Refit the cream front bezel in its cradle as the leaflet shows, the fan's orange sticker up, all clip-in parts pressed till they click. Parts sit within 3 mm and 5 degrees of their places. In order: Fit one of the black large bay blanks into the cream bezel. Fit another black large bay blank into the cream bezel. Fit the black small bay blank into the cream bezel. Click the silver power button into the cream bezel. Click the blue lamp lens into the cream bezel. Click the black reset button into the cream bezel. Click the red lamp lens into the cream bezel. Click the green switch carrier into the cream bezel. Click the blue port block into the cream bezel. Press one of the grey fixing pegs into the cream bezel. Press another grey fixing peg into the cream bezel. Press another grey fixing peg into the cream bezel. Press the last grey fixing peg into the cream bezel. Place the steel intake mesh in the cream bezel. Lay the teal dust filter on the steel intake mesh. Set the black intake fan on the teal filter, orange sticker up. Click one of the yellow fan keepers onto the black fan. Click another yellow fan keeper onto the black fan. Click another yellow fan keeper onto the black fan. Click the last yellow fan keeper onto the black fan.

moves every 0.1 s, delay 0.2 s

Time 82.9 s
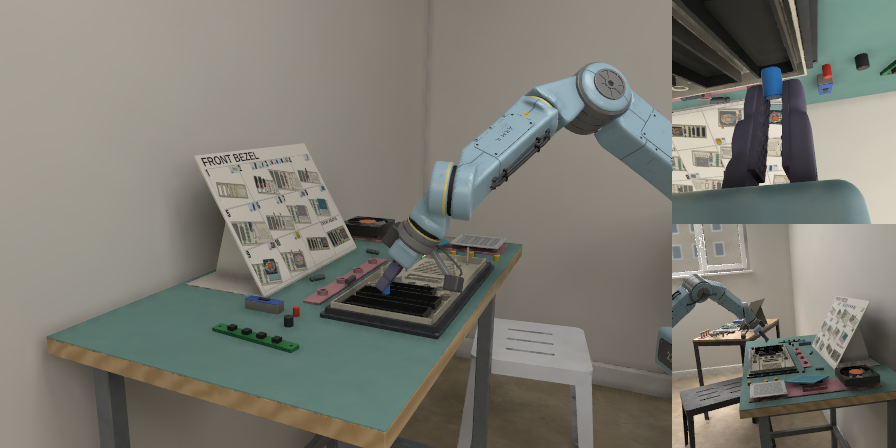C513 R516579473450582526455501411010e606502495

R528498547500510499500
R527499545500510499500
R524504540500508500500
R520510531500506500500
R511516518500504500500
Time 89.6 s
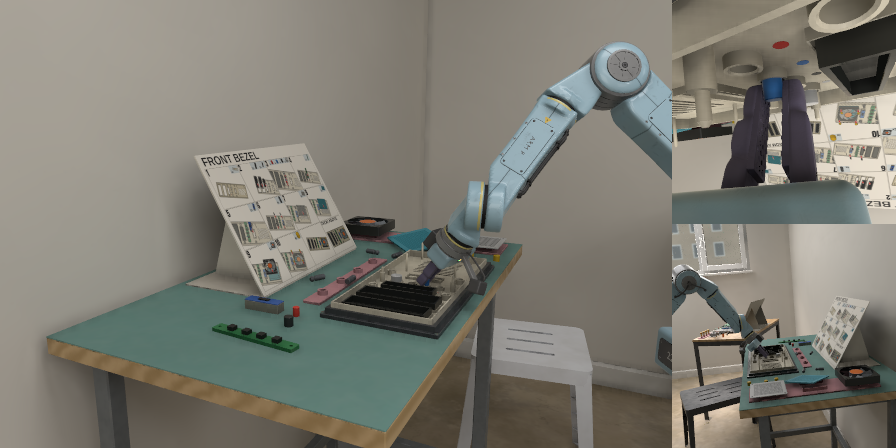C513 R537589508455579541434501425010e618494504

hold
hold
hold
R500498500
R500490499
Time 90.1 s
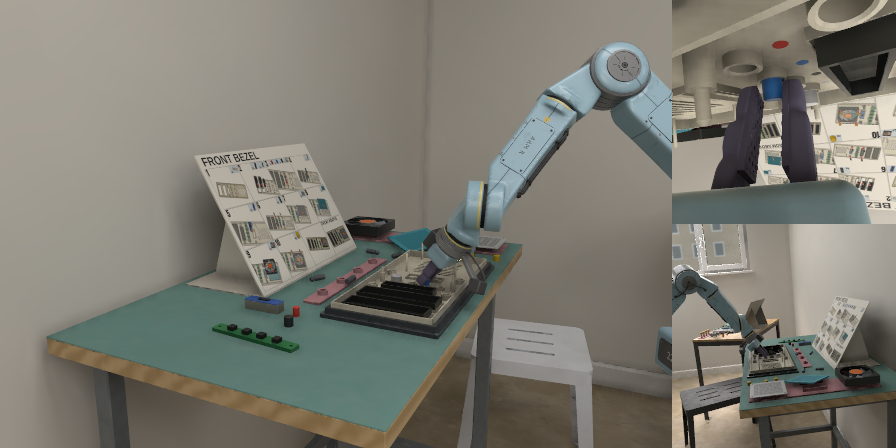C513 R537589508455579540434501425017e618494504

R498481498499500500500
R495478496495501501500e510494505
R491479494490503502500
R487487491484505504500
R483494487479506506503
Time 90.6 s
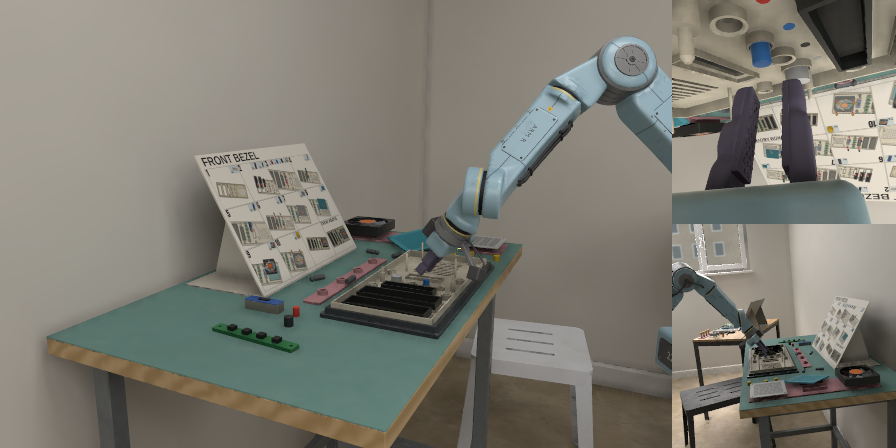C513 R536583506455580538434498425017e621491505

R481498487478507508500
R480497487478508511500
R480498486478511512500
R479497486479513512500
R477497486480516512500
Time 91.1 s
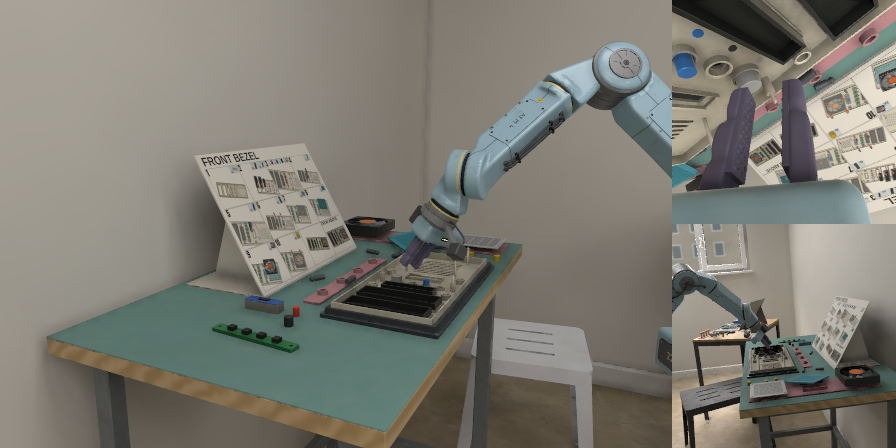C513 R526578500445583512428460444020e621494511

R477497487481519511504
R479497487483520510500
R480497488485519508500
R480497489486520507500
R477499489484524506500
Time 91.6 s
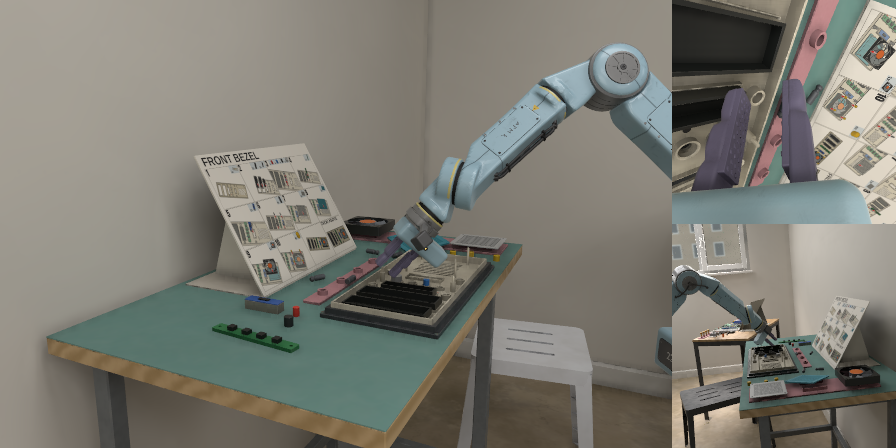C513 R514577493432573505428433484024e616494501

R475499486483526504503
R475501488482526502500
R476502487481525500500
R477502485481523499500
R478503486480520498500
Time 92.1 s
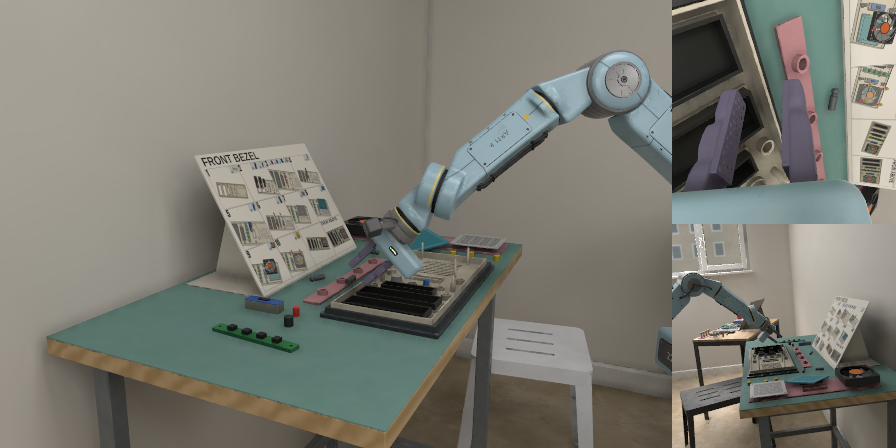C513 R502576487429569514439430536027e608499487

R479503485479517498500
R480503487478514498500
R481503486477510498500
R482503487477508499500e486528521
R482502487477506500500e487531524
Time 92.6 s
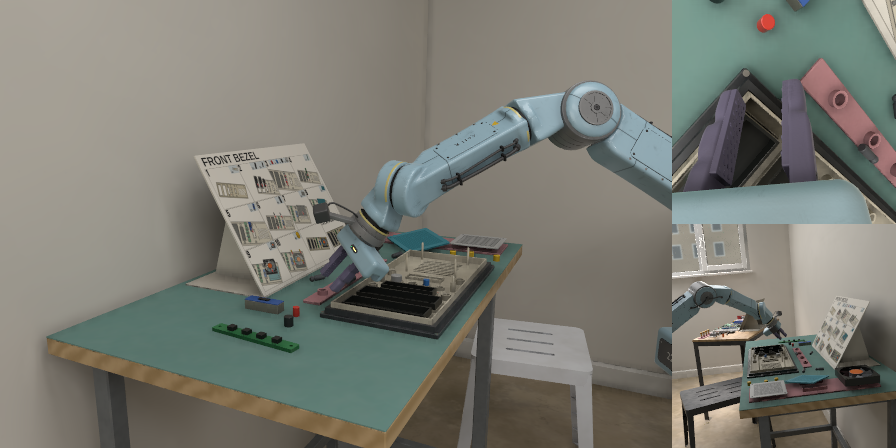C513 R490578479436577510458455579027e598512488

R482502488478504502500e489531523
R483502488480503504500e490530519
R486505490484502504500
R492513494491501503500
R497515497496500502500
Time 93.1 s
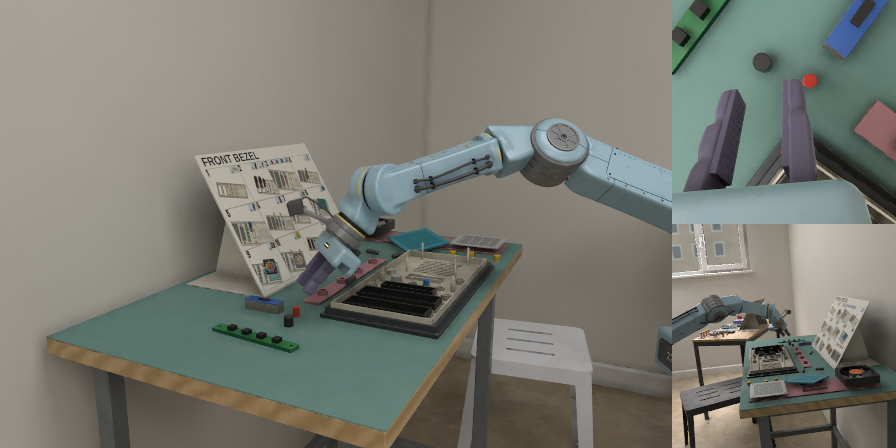C513 R480579472435575485468491594027e591528499

R499509499
hold
hold
hold
R496506498
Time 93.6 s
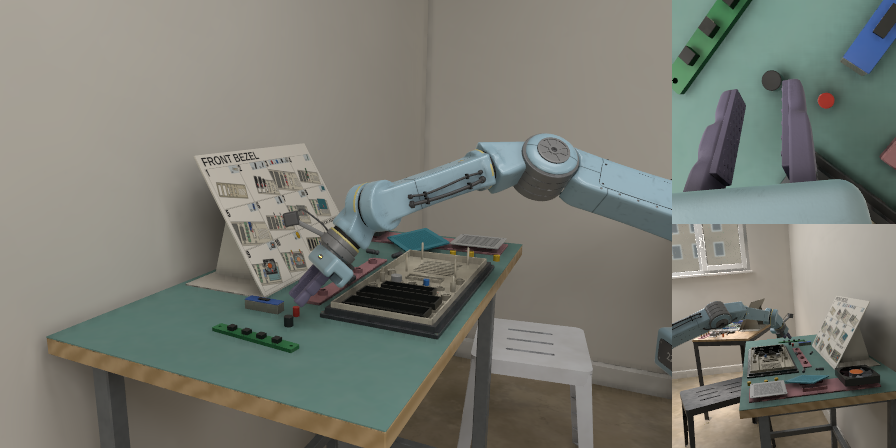C513 R478584470433571479469499595027e590534501

R491512496
R491516495
R494513496500500500494
R497510497
R499508498
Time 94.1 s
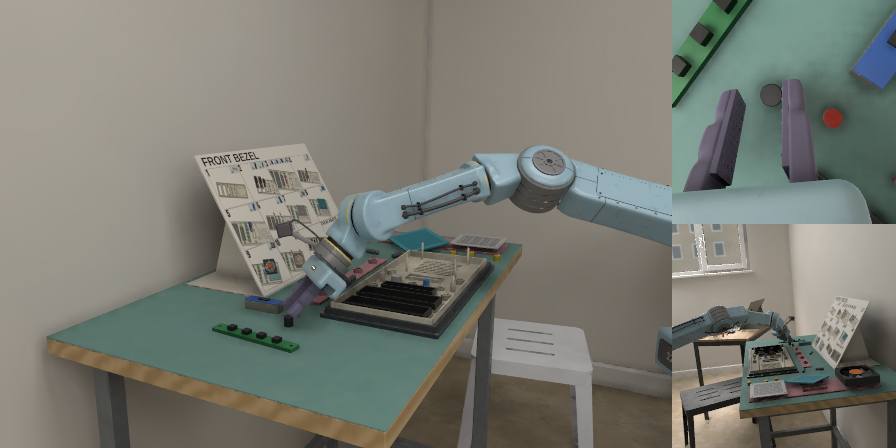C513 R475589468433571479469499595027e587539499

R500505499
hold
hold
R500500500500500500479
hold
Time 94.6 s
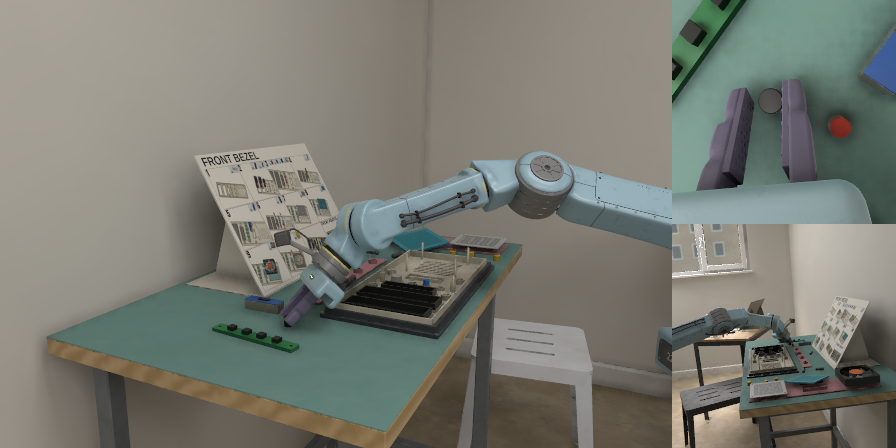C513 R474592468433571479469499595021e586541498

hold
hold
hold
hold
R500498500
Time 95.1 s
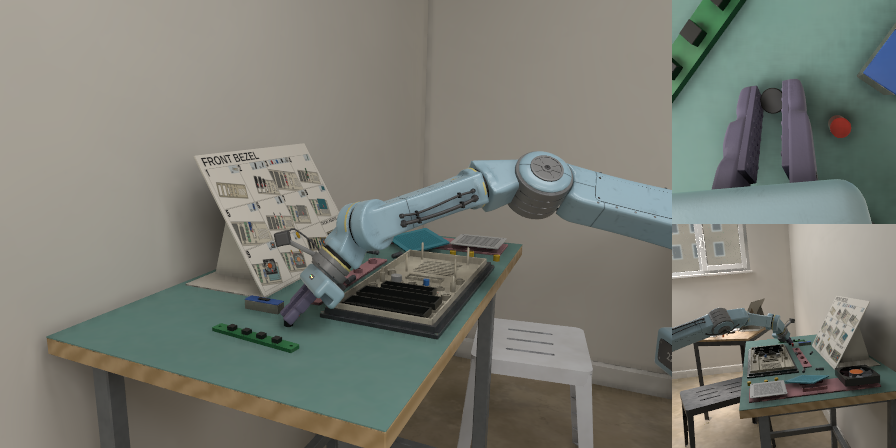C513 R474592468433571479469499595014e586541498

R500490500
R502481501
R511477508500501500500
R521478517500503500500
R532482526500504500500
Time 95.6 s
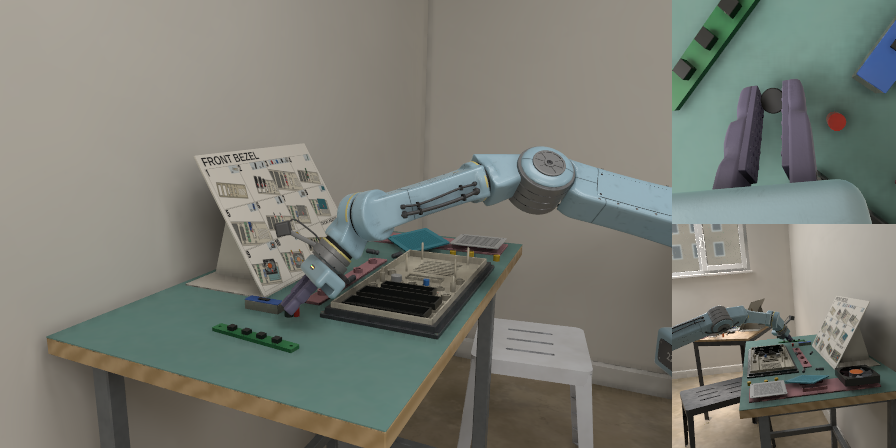C513 R476586469433571479469499595014e589536499

R538489530500505499500
R541492533500505499500
R541493533500505500500
R541494533500506500500
R541496533500506499500
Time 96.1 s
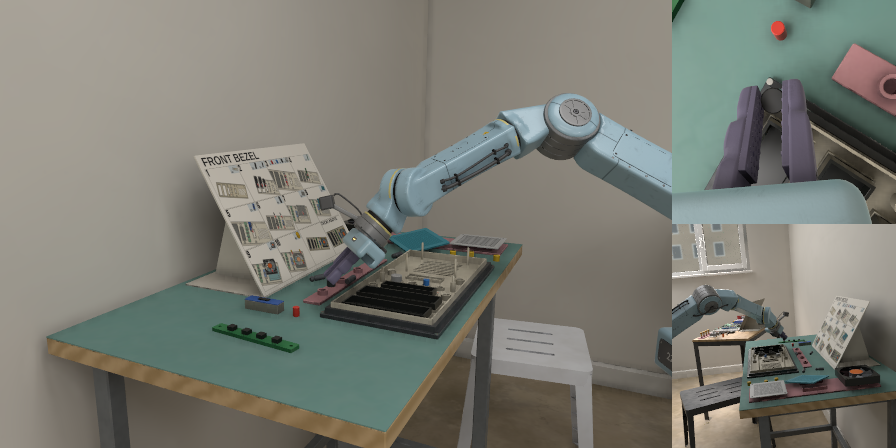C513 R496579485431571485478499598014e605511511

R540498533500505499500
R541499533500505499500
R542500533500505500500
R539502532500505500500
R535507528500505500500
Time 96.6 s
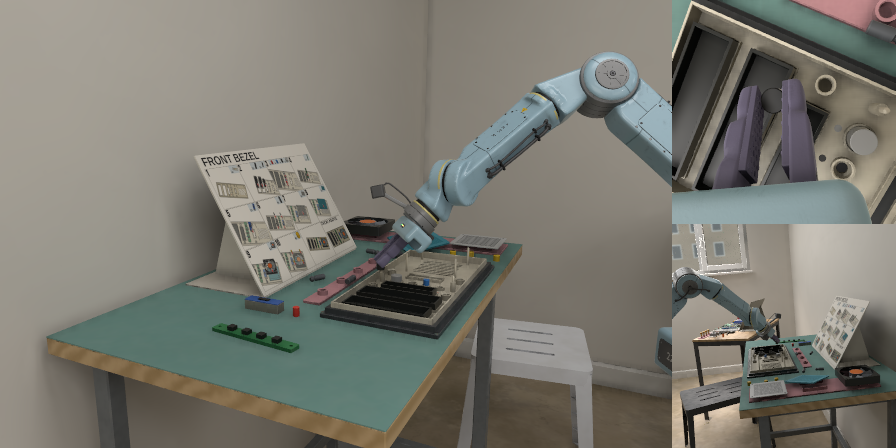C513 R517577501430571492487499599014e619497513

R528512522500504500500
R515517512
R505519505
R500513500
hold
